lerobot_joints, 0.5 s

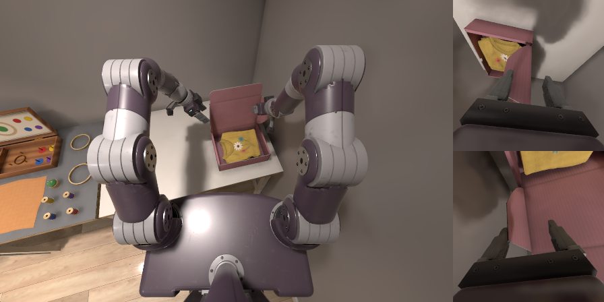R joints 0 31 19 108 -19 -19 10, 565 -168 1017, 64 10 -76, -16 99 0, 79. L joints 2 35 28 76 44 43 -112, 541 102 1007, 12 -47 -87, 97 24 1, 62. Torso joints 791. Base. Head 0 62. Camera 8 0 1648, 47 0 -88, 0 -100 0
{"right_j1.pos": 0.3, "right_j2.pos": 31.3, "right_j3.pos": 18.6, "right_j4.pos": 108.1, "right_j5.pos": -19.1, "right_j6.pos": -19.1, "right_j7.pos": 10.5, "right_grip.pos": 84, "left_j1.pos": 2.3, "left_j2.pos": 35.0, "left_j3.pos": 28.3, "left_j4.pos": 75.9, "left_j5.pos": 44.1, "left_j6.pos": 43.4, "left_j7.pos": -112.3, "left_grip.pos": 66, "t1.pos": 790.9, "forward.pos": 0.0, "left.pos": 0.0, "turn_left.pos": 0.0, "pan.pos": -0.1, "tilt.pos": 61.9}

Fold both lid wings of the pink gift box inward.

{"right_j1.pos": -1.1, "right_j2.pos": 30.8, "right_j3.pos": 19.1, "right_j4.pos": 108.2, "right_j5.pos": -16.3, "right_j6.pos": -19.0, "right_j7.pos": 8.9, "right_grip.pos": 74, "left_j1.pos": 1.6, "left_j2.pos": 35.9, "left_j3.pos": 27.3, "left_j4.pos": 74.8, "left_j5.pos": 42.6, "left_j6.pos": 43.9, "left_j7.pos": -110.5, "left_grip.pos": 66, "t1.pos": 790.9, "forward.pos": 0.0, "left.pos": 0.0, "turn_left.pos": 0.0, "pan.pos": -0.1, "tilt.pos": 61.9}
